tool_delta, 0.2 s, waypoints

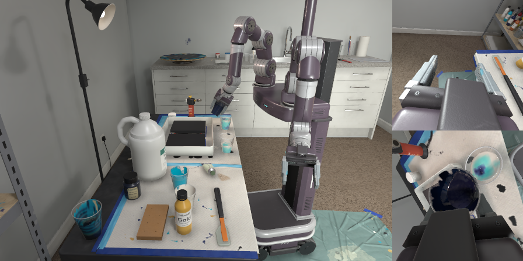R 114 509 1451, -35 86 37, 83 47 -30, 63. L 325 498 699, -25 47 -85, -96 0 28, 86. Base. Camera 648, -1 41 91, 100 2 0

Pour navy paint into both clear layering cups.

R496516486498499454498 L500500500 B500500500
